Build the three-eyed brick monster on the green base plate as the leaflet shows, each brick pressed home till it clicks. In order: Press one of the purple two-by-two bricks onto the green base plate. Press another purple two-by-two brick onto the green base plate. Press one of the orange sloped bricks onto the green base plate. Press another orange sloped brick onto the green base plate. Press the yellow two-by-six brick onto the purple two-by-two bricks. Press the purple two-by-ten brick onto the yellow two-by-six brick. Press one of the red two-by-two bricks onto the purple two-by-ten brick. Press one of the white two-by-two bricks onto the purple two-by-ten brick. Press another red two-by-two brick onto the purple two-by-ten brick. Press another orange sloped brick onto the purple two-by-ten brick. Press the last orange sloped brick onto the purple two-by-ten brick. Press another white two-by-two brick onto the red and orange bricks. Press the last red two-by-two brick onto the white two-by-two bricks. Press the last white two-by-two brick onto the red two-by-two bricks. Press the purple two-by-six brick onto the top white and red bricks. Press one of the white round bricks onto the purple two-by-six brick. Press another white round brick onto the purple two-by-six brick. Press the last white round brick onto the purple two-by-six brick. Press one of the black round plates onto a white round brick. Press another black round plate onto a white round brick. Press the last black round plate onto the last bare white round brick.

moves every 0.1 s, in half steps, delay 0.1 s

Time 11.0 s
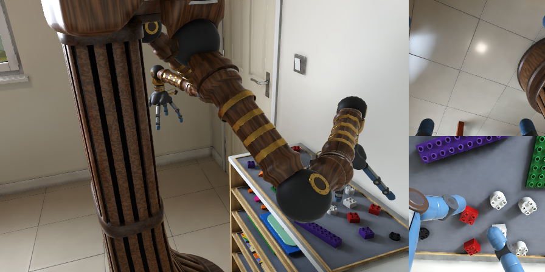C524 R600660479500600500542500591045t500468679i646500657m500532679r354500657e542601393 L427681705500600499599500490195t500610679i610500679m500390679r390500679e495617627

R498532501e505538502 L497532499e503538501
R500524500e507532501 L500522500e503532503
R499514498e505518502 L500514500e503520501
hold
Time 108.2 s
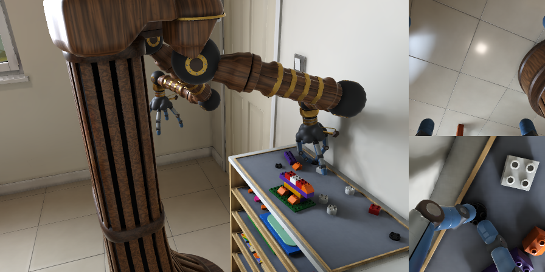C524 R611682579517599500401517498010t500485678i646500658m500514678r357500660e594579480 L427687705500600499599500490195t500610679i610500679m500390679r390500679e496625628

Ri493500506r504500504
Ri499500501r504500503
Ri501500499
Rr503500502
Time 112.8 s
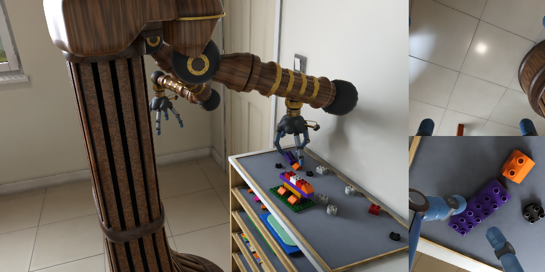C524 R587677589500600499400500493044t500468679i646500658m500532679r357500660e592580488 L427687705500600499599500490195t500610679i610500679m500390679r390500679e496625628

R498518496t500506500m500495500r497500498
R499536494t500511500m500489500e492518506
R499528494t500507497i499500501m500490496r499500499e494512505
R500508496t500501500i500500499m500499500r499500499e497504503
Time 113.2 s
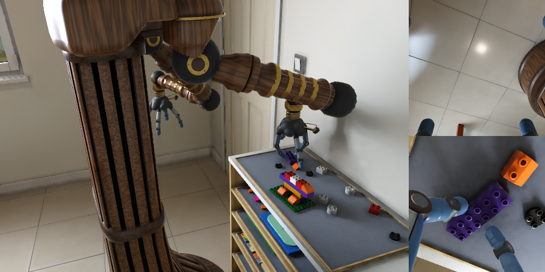C524 R587682589500600499400500493031t500475679i646500658m500526679r355500658e591583489 L427687705500600499599500490195t500610679i610500679m500390679r390500679e496624628

Rt500505498m500494497e499502503
Rt500517493i498500502m500480491r505500504
R499496498t500526485i496500503m500465478r508500506
R500492500t500527483i494500505m500461473r508500506
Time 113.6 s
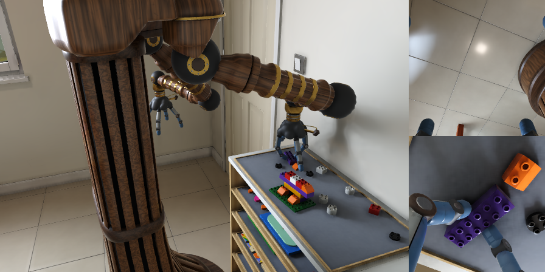C524 R587683588501600499400500493027t500477678i641500662m500524678r355500659e591583488 L427687705500600499599500490195t500610679i610500679m500390679r390500679e496625628

R495476502i492500506r508500506
R488464508i492500506r508500506
R477474521i493500505r508500505
R468498532i493500504m501462473r508500505
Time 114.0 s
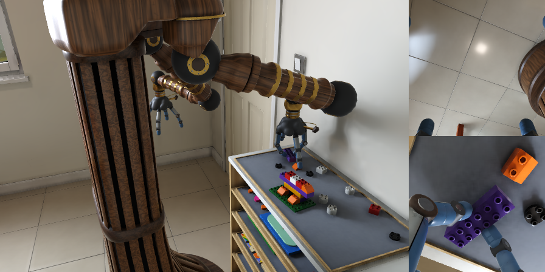C524 R586678590501600500400501492025t500479678i634500667m499523678r365500666e591581489 L427687705500600499599500490195t500610679i610500679m500390679r390500679e496624628

R475518527i495500503r508500505e487510534
R490528511i495500503r508500505e489512520
R496522500i494500503r509500505e493512508
R498512496m500462473r509500504e495508504
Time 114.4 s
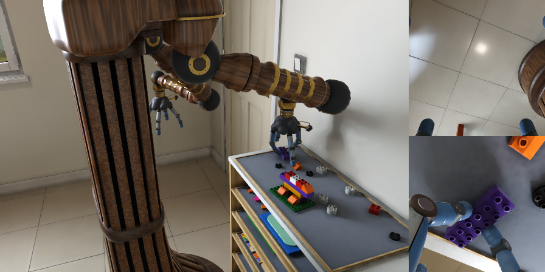C524 R581682595500600499400500492025t500479678i626500672m500523678r376500673e589583495 L427687705500600499599500490195t500610679i610500679m500390679r390500679e496624628

R498504496e497504503
Rt500525484i496500502r504500502
Ri495500502
hold
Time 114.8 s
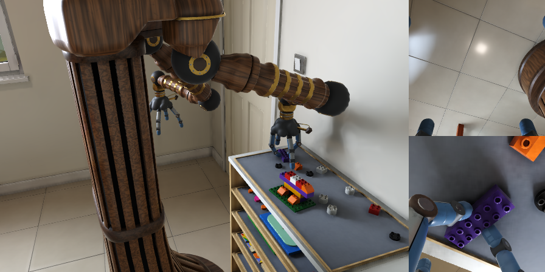C524 R582683595501600499400501493025t500478678i621500675m500523678r384500676e589583495 L427687705500600499599500490195t500610679i610500679m500390679r390500679e496624628

Rt500520488i498500501m500470481
Rt500507497i502500499m500489495
Rt500499500i503500499m500501500r499500500
Rt500499500m500501500
Rt500499500m500502500
Rt500498499
Rt500494500i505500497m500505500r495500497
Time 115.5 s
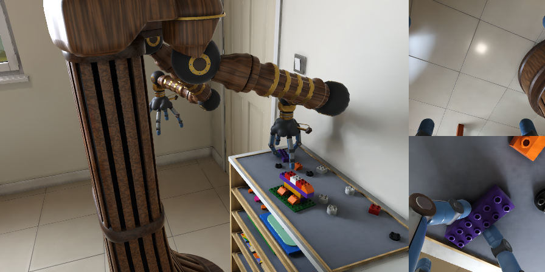C524 R581683595501600500400500493029t500476679i620500675m500525678r383500677e589583495 L427687705500600499599500490195t500610679i610500679m500390679r390500679e496624628

Rt500492500i515500491m500508500r485500491
Ri516500490m500506501r483500490
Ri516500489r484500490
Ri513500490r486500490
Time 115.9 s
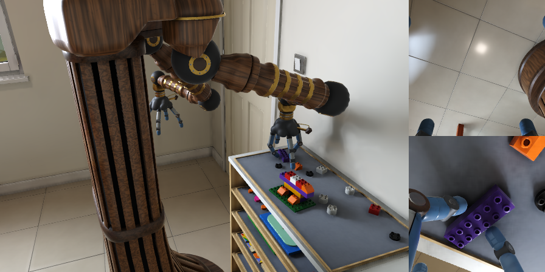C524 R581683595501600499400500493044t500468678i634500667m500532679r369500669e589583495 L427687705500600499599500490195t500610679i610500679m500390679r390500679e496624628

Rr488500491
R499496498i506500495r491500493
hold
R499492498
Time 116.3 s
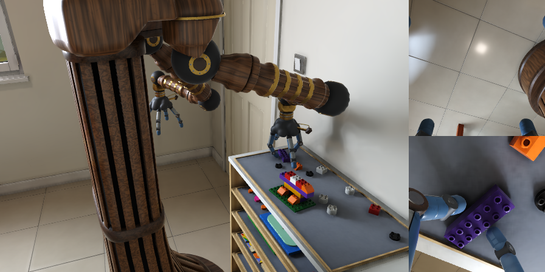C524 R581683595501600499400500493045t500468678i644500659m500532679r356500659e589583495 L427687705500600499599500490195t500610679i610500679m500390679r390500679e496624628

R499474494501506502500i501500499
R503458488501514502500
R510458474500534500500
R511468462500554500500e510496463
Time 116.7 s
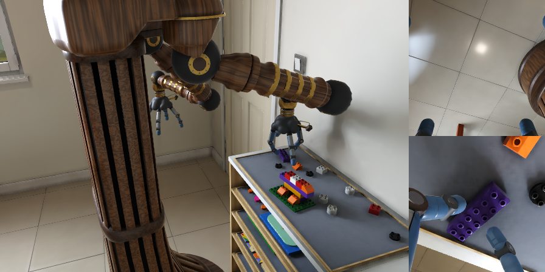C524 R582677594500600500400500501045t500468678i646500658m500532679r354500658e591581491 L427687705500600499599500490195t500610679i610500679m500390679r390500679e496624628

R514482454500562500500e507504457
R514492454500562500500e503514459
R513498455500562500500e500520461
R513498455498562501500e497520460
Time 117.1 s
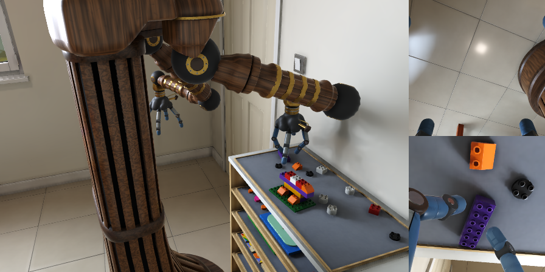C524 R585674585500600500409500542045t500468678i646500658m500532679r354500658e592583483 L427687705500600499599500490195t500610679i610500679m500390679r390500679e496624628

R513498457498562501500e495520460
R515500456500562500500e494522461
R513504457500558500500e492524462
R511506460500554500500e491524471
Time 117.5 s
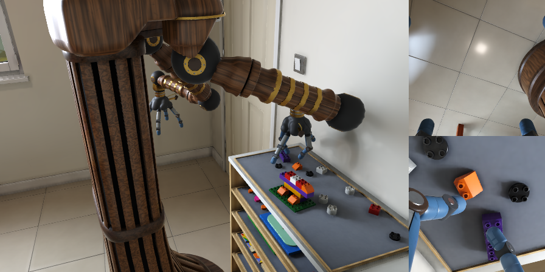C524 R588674576500600500439500579045t500468678i646500658m500532679r354500658e591587472 L427687705500600499599500490195t500610679i610500679m500390679r390500679e496624628

R508512470500540500500
R504518480500526500500
R502512490
hold
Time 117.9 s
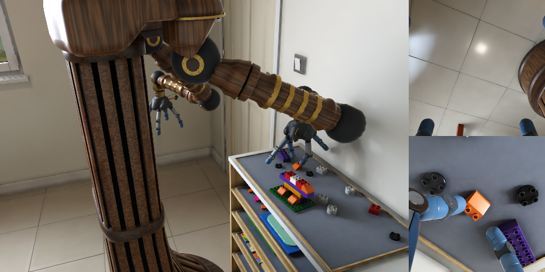C524 R590677569500600500469500595045t500468678i646500658m500532679r354500658e589593466 L427687705500600499599500490195t500610679i610500679m500390679r390500679e496624628

R499498498500500500500
hold
R498502496t500502501m500497500
R498520496t500507501m500491500
R498536496t500511500m500489500
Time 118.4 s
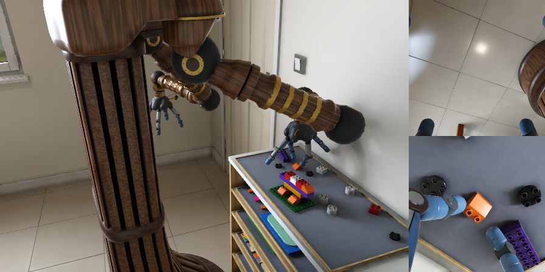C524 R591677569500600500469500595044t500468679i646500658m500532679r354500658e589593466 L427687705500600499599500490195t500610679i610500679m500390679r390500679e496624628

R498528496t500507496i498500502m500489495r502500501
R499510498t500502499i501500500m500498499r500500499
R499500498t500507497i499500501m500488495r501500501
Rt500519491i495500504m500476487r504500504
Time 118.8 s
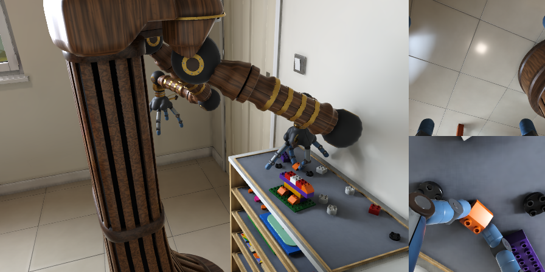C524 R590683569500600500469500595029t500475678i645500658m500523678r356500659e587595466 L427687705500600499599500490195t500610679i610500679m500390679r390500679e496624628

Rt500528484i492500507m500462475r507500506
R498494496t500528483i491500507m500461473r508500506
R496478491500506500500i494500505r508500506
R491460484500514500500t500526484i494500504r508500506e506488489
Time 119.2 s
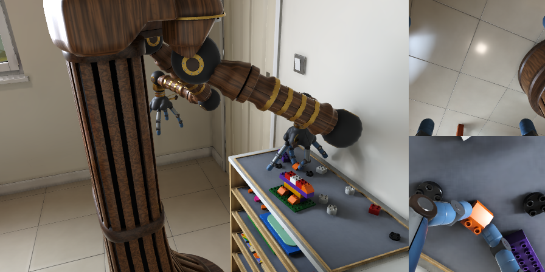C524 R590682569500600500469500595025t500478678i635500666m500522678r363500665e588595465 L427687705500600499599500490195t500610679i610500679m500390679r390500679e496624628

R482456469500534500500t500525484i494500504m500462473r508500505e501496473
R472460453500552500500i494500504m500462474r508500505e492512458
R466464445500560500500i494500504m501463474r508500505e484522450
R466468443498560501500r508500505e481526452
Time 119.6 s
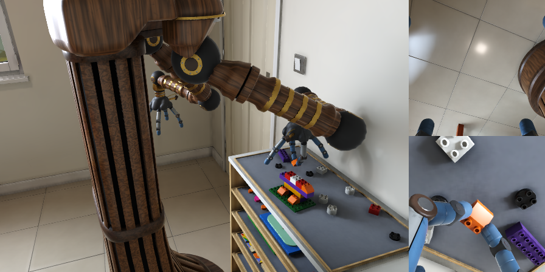C524 R586673562501600500499500600025t500478678i629500671m499522678r372500671e586597455 L427687705500600499599500490195t500610679i610500679m500390679r390500679e496624628

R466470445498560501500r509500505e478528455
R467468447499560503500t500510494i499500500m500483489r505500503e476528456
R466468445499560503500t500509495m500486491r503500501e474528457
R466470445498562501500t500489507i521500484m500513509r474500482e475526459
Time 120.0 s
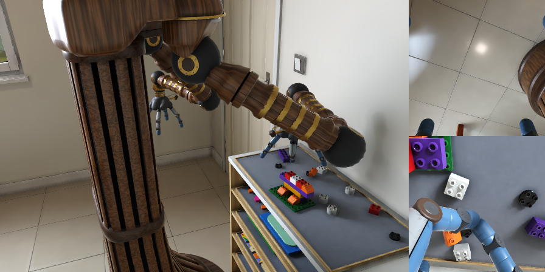C524 R579666550500600501544499590000t500491672i625500673m500504669r380500676e581603444 L427687705500600499599500490195t500610679i610500679m500390679r390500679e496624628

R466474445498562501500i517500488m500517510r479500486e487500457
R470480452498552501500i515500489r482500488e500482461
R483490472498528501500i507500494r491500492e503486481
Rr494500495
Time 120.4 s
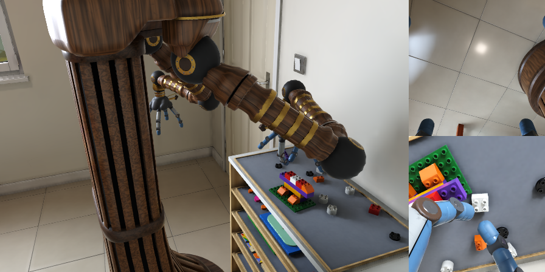C524 R573661540501600501575499566017t500481678i641500662m500517677r360500663e579603436 L427687705500600499599500490195t500610679i610500679m500390679r390500679e496624628

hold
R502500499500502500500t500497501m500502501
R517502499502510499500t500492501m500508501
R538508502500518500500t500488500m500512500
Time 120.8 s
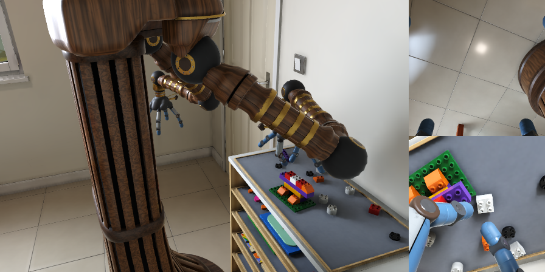C524 R573661539501600500578499562023t500479679i645500658m500521679r354500657e578603436 L427687705500600499599500490195t500610679i610500679m500390679r390500679e496624628

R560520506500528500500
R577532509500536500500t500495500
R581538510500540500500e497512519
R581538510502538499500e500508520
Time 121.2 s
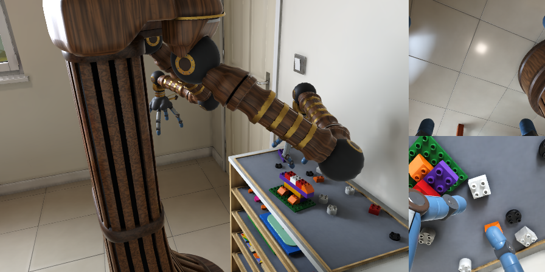C524 R587666541500600500591501542044t500468679i646500658m500532679r354500657e577605439 L427687705500600499599500490195t500610679i610500679m500390679r390500679e496624628

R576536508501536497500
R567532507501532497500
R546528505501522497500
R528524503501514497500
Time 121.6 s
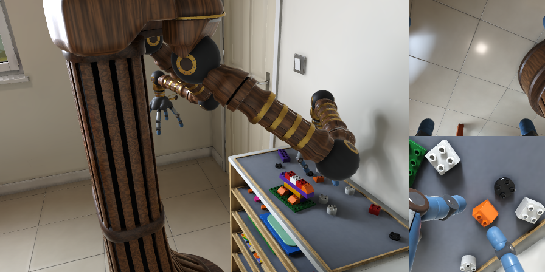C524 R603674544499600499598501518045t500468679i646500658m500532679r354500657e577608443 L427687705500600499599500490195t500610679i610500679m500390679r390500679e496624628

R513512499
R503502497
hold
hold
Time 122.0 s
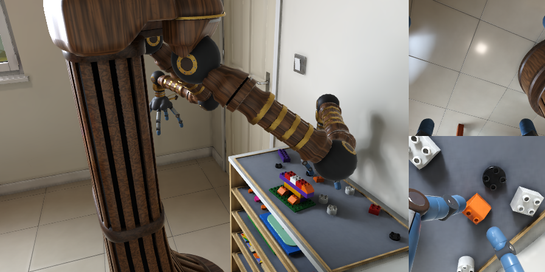C524 R606677544500600500599500514045t500468679i646500658m500532679r354500657e577608444 L427687705500600499599500490195t500610679i610500679m500390679r390500679e496624628

R499520498500504500500t500506500m500495500
R498538496t500511500m500489500e493512503
R498530496502502499500t500504498m500495498r501500501e494508501
R498510496502502499500t500512494i495500504m500482491r505500504
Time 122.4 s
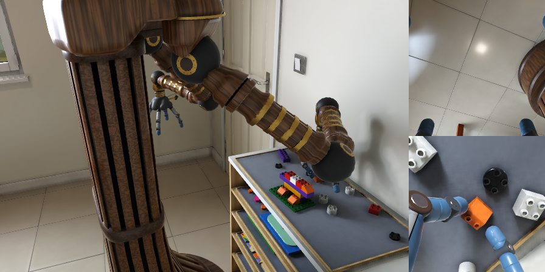C524 R606682544500600500599500512032t500475679i646500658m500527679r354500657e575610444 L427687705500600499599500490195t500610679i610500679m500390679r390500679e496624628

Rt500502499i501500500m500497499r501500500
R499498498t500513495i497500503m500484493r503500503
Rt500522488i493500505m500471483r507500505
R499494498t500527483i492500506m500462474
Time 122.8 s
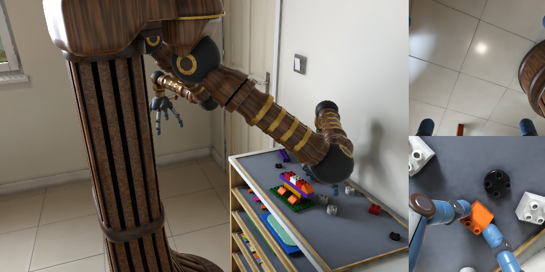C524 R606683544500600500599500511026t500478678i644500659m500524678r356500659e575610444 L427687705500600499599500490195t500610679i610500679m500390679r390500679e496624628

R491476495500498500500i492500506r509500507
R481458491500496500500t500525484i492500505r505500503
R456446485500490500500i492500505r502500501
R432442480500484500500i492500505e503488472
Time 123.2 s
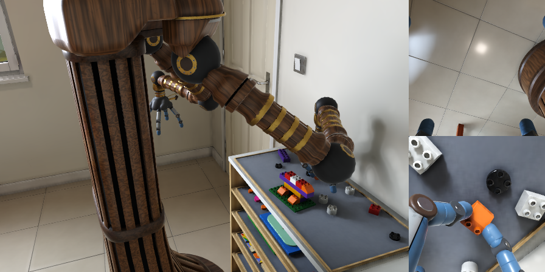C524 R603676543500600500599500514025t500479677i633500667m500523677r372500671e575609441 L427687705500600499599500490195t500610679i610500679m500390679r390500679e496624628

R421442476500480500500i492500505r498500498e503486472
R420442474498480501500i492500505e505482476
R421442476499480503500i492500504e522454477
R421446476499480503500i491500504e528446479
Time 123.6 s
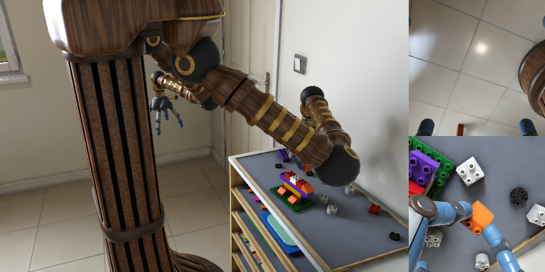C524 R588665538501600500597498526025t500479677i625500672m500523677r376500674e575607435 L427687705500600499599500490195t500610679i610500679m500390679r390500679e496624628

R421468476499480503500e527448481
R424494477499482503500e518464486
R449516484499488503500e503488492
R476528491
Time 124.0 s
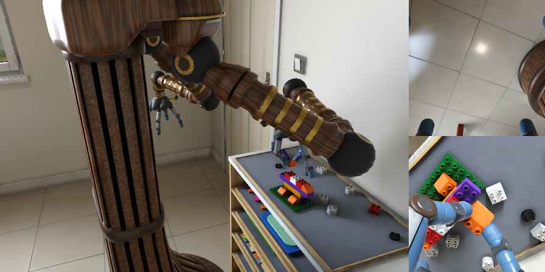C524 R571658534502600500592498540025t500479677i616500676m500523677r377500675e580596430 L427687705500600499599500490195t500610679i610500679m500390679r390500679e496624628

R491520495499498503500
R497506497
hold
hold
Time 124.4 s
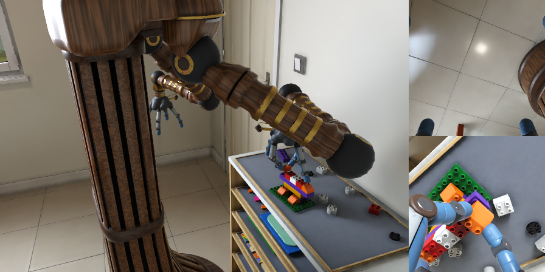C524 R568662533500600500591500542025t500479677i616500676m500523677r377500675e579597429 L427687705500600499599500490195t500610679i610500679m500390679r390500679e496624628

Ri511500493
Ri513500493
Ri513500492
Ri513500492
Ri511500492
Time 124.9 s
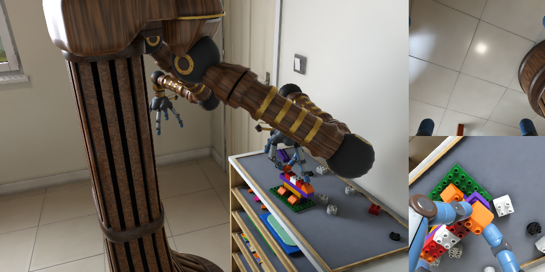C524 R568662533500600500591500542025t500479677i629500669m500523677r377500675e579597429 L427687705500600499599500490195t500610679i610500679m500390679r390500679e496624628

Ri510500492
Ri506500495
hold
hold
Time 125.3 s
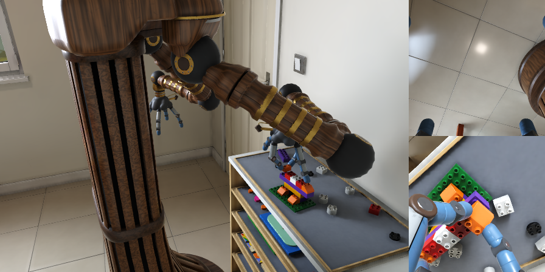C524 R568662533500600500591500542025t500479677i640500661m500523677r377500675e579597429 L427687705500600499599500490195t500610679i610500679m500390679r390500679e496624628

R500508496
R501514493498500501500
R501514493
R498510496
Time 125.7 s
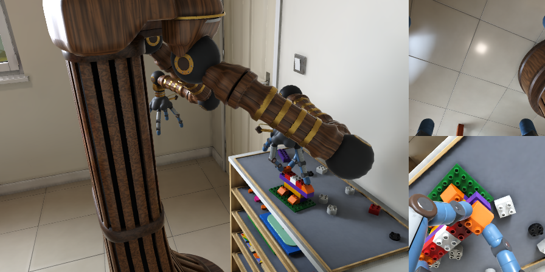C524 R568664532500600499591501542025t500479677i640500661m500523677r377500675e579598429 L427687705500600499599500490195t500610679i610500679m500390679r390500679e496624628

R497506499r493500496
R499504498
R499504498503500501500r494499496
Rr494499496
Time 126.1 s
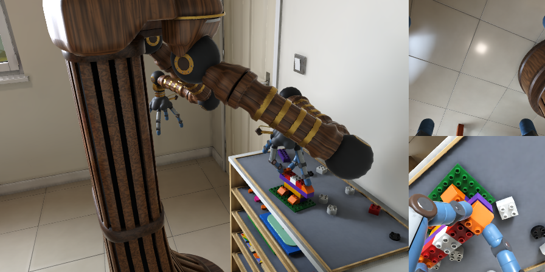C524 R568666532500600498591501542025t500479677i640500661m500523677r372500672e578598429 L427687705500600499599500490195t500610679i610500679m500390679r390500679e496624628

R499502498r494499496
R499504498r494499496
R497508499
R497512499
